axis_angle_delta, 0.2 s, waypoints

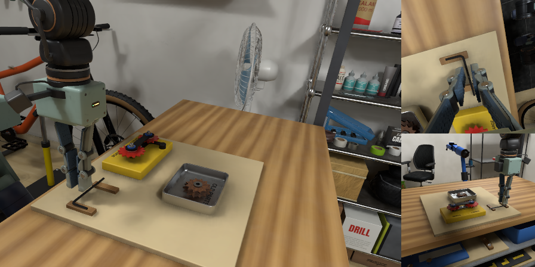R 493 -53 61, 1 -1 -100, -100 1 -1, 14. Base. Camera 825 -412 372, -26 88 -41, 94 33 10

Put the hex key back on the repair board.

position: -2.2 0.3 4.0; rotation: 0.23 -0.85 0.48 0.8; gripper: 5.4
base: 0.0 0.0 0.0
